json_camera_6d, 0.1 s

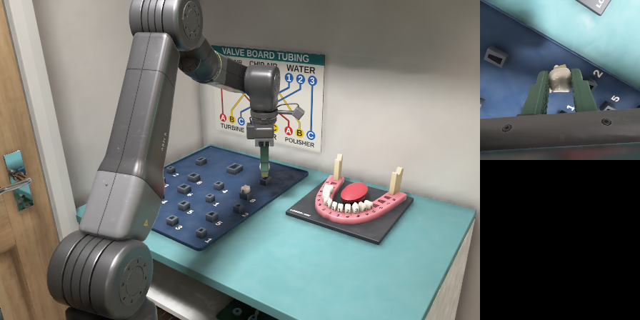R 65 12 1175, 3 92 40, -5 40 -92, 25. Base. Camera 595, -4 -92 -40
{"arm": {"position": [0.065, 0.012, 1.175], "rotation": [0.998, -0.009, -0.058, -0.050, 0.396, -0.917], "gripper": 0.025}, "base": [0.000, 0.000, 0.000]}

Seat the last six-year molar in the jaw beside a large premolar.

{"arm": {"position": [0.125, 0.014, 1.155], "rotation": [0.993, -0.074, 0.094, 0.115, 0.388, -0.914], "gripper": 0.000}, "base": [0.000, 0.000, 0.000]}
